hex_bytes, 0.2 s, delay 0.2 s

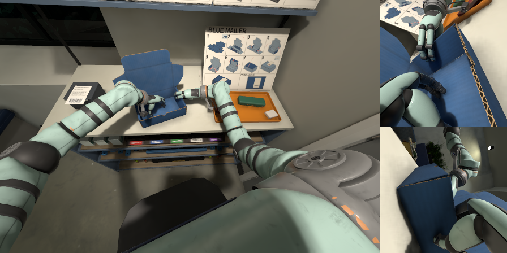R -25 494 462, -62 70 36, -79 -52 -34, 11, tips 11 33 104, 18 56 104, 3 59 105. L -134 516 397, 1 100 1, -66 1 -75, 65, tips 12 1 104, 17 -76 105, 3 -77 105. Base. Camera 530, 5 86 51, 100 -6 0

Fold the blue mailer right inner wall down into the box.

7F98048007F680C803FE880080080080080080080080080080080080080080080032E800800800800800800800800800800800800
